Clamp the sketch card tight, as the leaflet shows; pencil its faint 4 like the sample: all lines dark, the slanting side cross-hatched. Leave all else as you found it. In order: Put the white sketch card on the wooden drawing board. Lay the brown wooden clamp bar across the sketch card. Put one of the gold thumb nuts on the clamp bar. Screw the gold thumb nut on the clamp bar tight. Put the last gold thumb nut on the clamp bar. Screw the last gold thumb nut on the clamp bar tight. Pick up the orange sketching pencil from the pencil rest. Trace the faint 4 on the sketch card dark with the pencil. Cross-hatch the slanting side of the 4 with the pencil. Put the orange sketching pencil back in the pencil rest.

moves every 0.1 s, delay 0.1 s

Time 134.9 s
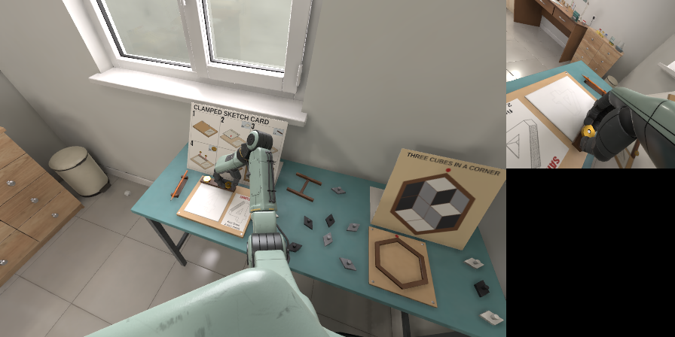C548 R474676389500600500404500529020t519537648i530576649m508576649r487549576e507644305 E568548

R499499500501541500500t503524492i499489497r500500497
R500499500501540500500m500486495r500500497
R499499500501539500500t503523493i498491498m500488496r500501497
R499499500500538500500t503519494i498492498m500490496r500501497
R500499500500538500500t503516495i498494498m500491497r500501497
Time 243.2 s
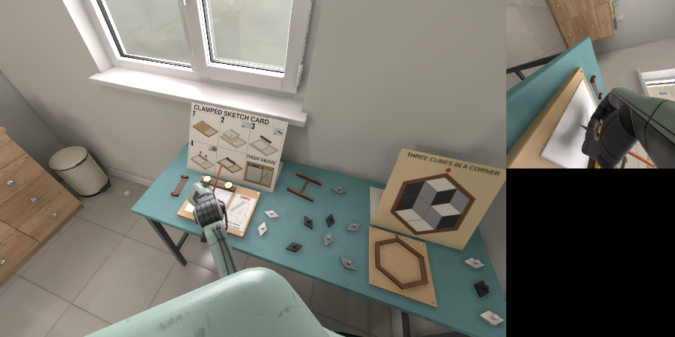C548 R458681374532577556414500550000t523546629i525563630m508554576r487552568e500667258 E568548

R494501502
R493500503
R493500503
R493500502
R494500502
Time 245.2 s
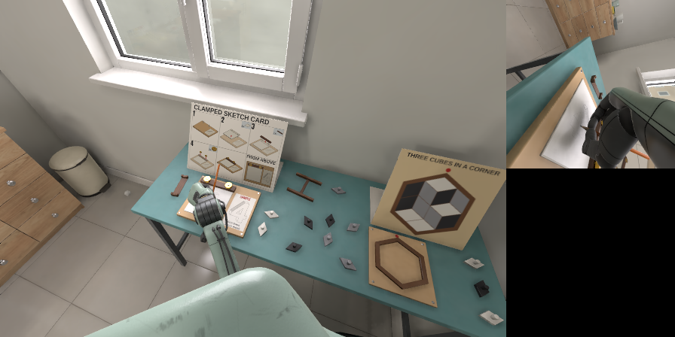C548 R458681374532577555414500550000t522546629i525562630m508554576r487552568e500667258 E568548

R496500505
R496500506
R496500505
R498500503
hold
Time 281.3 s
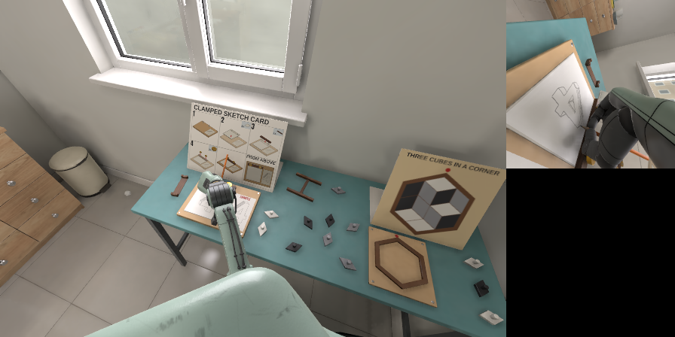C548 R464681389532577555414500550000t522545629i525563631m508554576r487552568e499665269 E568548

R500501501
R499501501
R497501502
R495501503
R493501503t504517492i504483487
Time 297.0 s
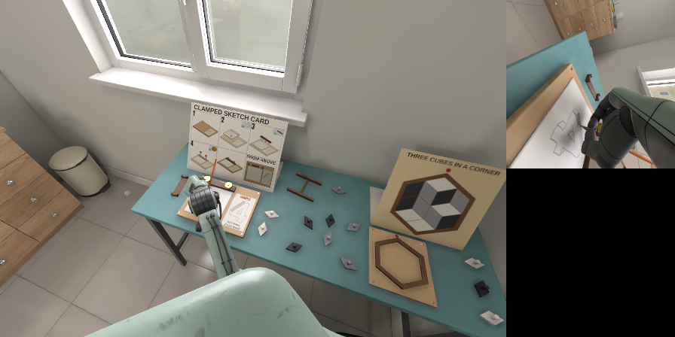C548 R453681382532577555414500550000t523545629i525563631m508554576r487552568e497665266 E568548

R498503502
R497503505
R496502506t504517492i504482486
R496502506
R497500504
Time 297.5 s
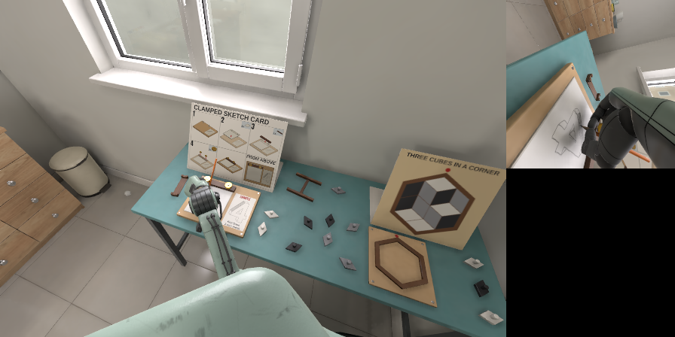C548 R453681383532577555414500550000t523545629i525563631m508554576r487552568e496665267 E568548

R499498502
R503498497
R507499493
R506502494
R502504498
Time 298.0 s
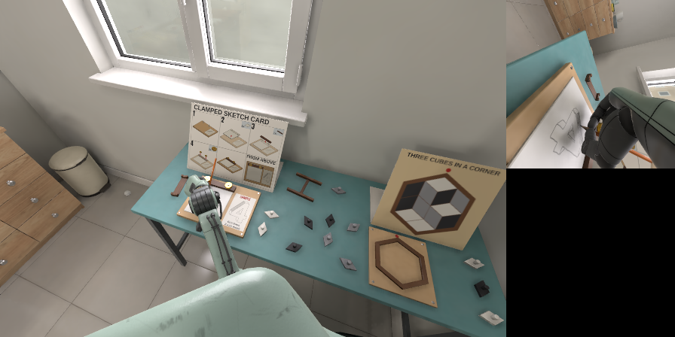C548 R454681382532577555414500550000t523545629i525563631m508554576r487552568e497665266 E568548

R498503502
R497503505
R496502506
R496502506
R497500504
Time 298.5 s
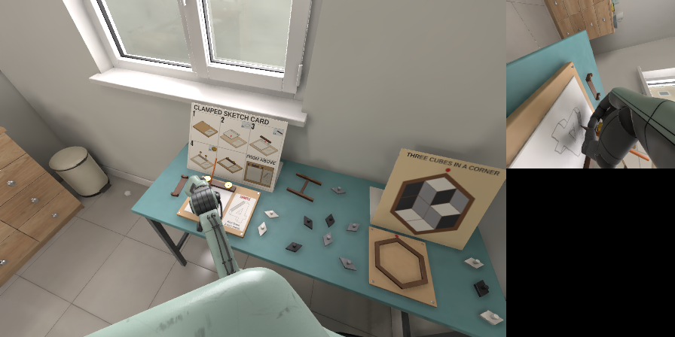C548 R453681383532577555414500550000t523545629i525563631m508554576r487552568e496665267 E568548

R499498502
R503498497
R507499493
R506502494
R502504498
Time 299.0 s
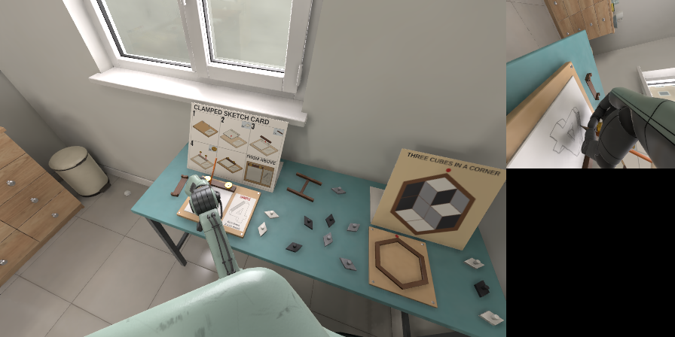C548 R454681382532577555414500550000t523545629i525563631m508554576r487552568e497665266 E568548

R500503500
hold
hold
R499503502
R497503504
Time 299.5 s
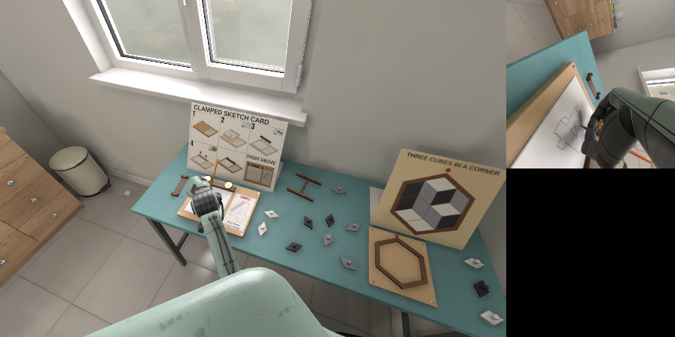C548 R454681382532577556414500550000t523545629i525563631m508554576r487552568e497665265 E568548

R496502506
R496502507
R497500505
R499498501
R504499496
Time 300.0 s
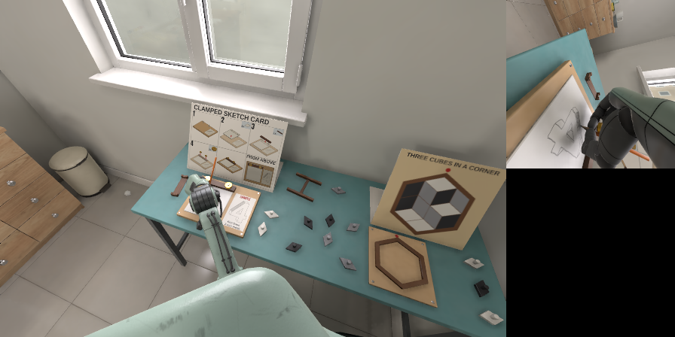C548 R453681384532577555414500550000t523545629i525563631m508554576r487552568e496664268 E568548

R507500492
R506501494
R502503498
R498503503
R497503505
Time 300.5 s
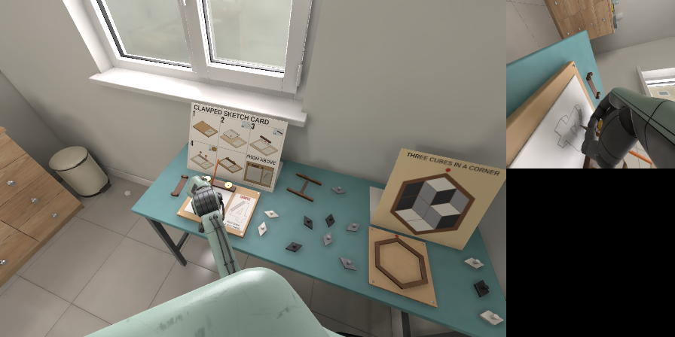C548 R455681382532577556414500550000t523545629i525563631m508554576r487552568e497665265 E568548

R496503507
R496502507
R497500504
R499498501
R504498497
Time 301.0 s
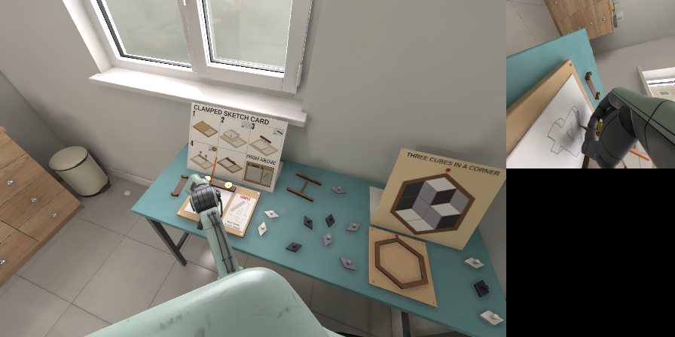C548 R453681385532577555414500550000t523545629i525563631m508554576r487552568e496664268 E568548

R507500493
R506502494
R502504498
R498503502
R497503505
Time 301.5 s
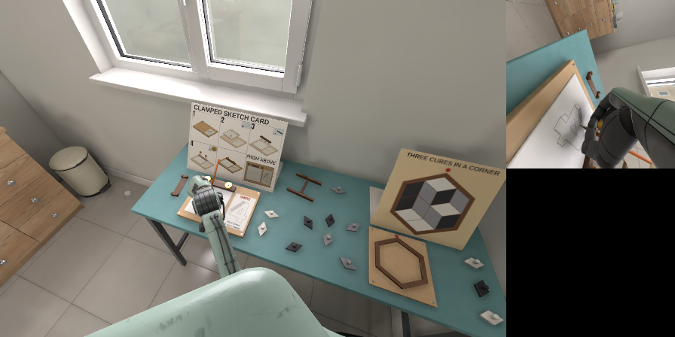C548 R455681383532577556414500550000t523545629i525563631m508554576r487552568e497665266 E568548

R496503506
R496502507
R497500505
R499499502
R504499496
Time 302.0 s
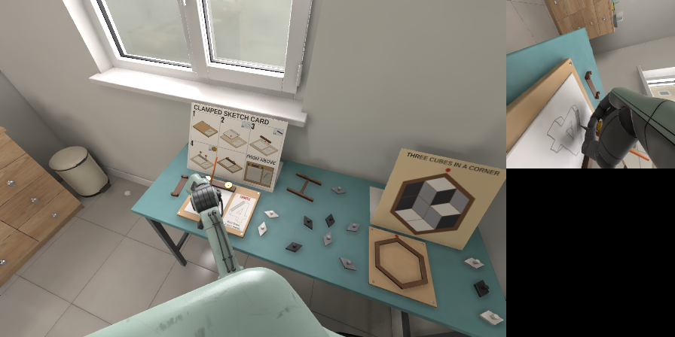C548 R454681385532577555414500550000t523545629i525563631m508554576r487552568e496664268 E568548

R507499492
R506501494
R502504498
R498504503
R496503505
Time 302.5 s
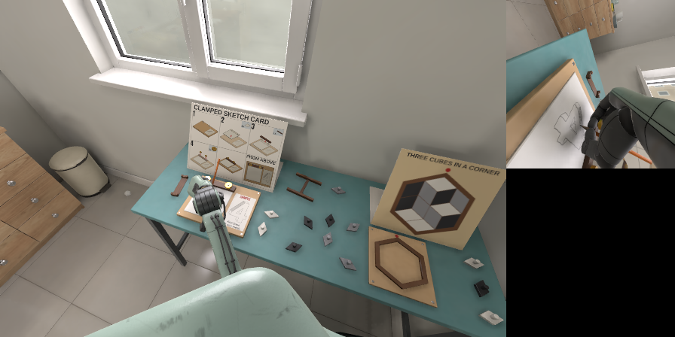C548 R456681383532577556414500550000t523545629i525563631m508554576r487552568e497665266 E568548

R495502506
R496502507
R497500505
R499498501
R504499496
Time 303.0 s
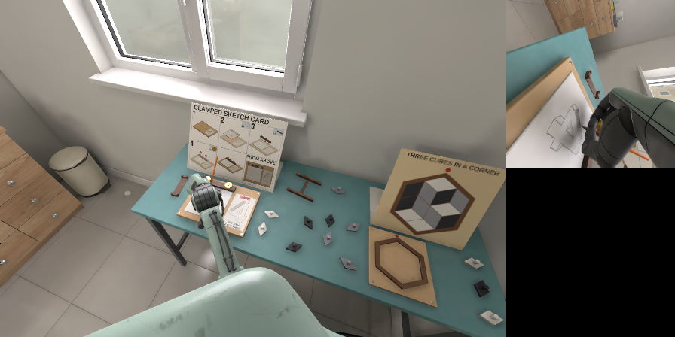C548 R454681385532577555414500550000t523545629i525563631m508554576r487552568e496664268 E568548

R508500492
R506501494
R501504498
R498504503
R496504505
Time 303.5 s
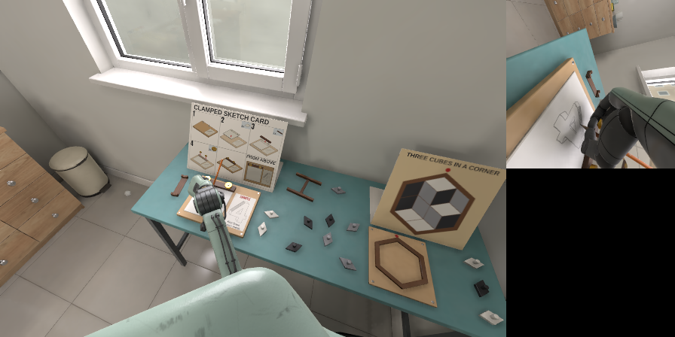C548 R456681383532576556414500550000t524545629i525563631m508554576r487552568e497665266 E568548

R495503506
R495501506
R497499504
R500498502
R504497497
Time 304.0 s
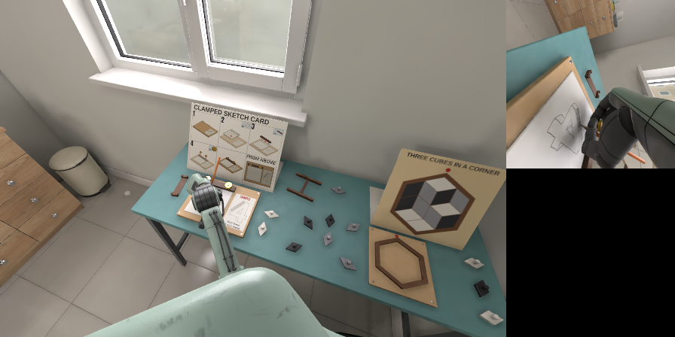C548 R454682386532577555414500550000t523545628i525563631m508554576r487552568e496664268 E568548

R507498492
R505502493
R502504498
R499503503
R496502506
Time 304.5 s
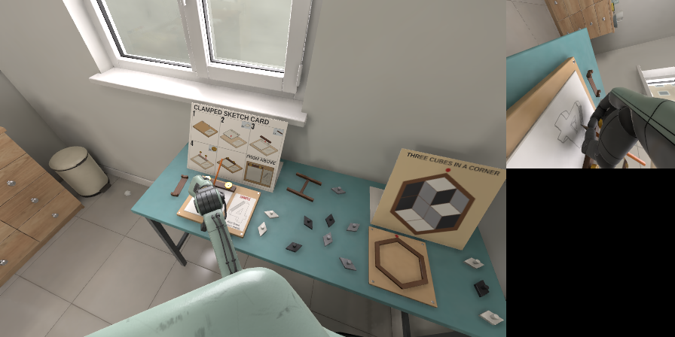C548 R456682384532577556414500550000t523546628i525563631m508554576r487552568e498665266 E568548

R495501506
R496501506
R497499504
R500497501
R504497496
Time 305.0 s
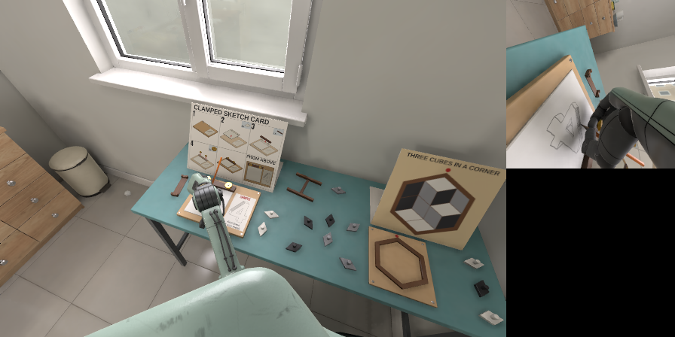C548 R455682386532577555414500550000t523546629i525563631m508554576r487552568e496664268 E568548

R508499492
R506502494
R502504498
R498503503
R496501505
